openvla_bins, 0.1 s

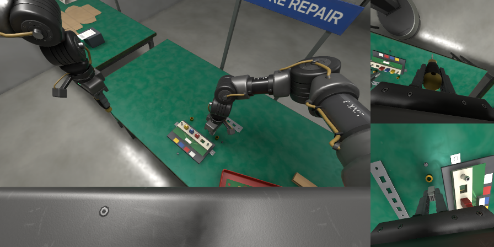R 139 38 784, 0 50 87, -67 64 -37, 15. L -301 -81 569, 0 50 86, -80 -51 30, 32. Base. Head 0 60. Camera 1527, 0 -50 -87

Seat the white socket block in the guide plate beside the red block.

121 130 119 128 128 128 23 128 128 128 128 128 128 0 128 128 128 128 128
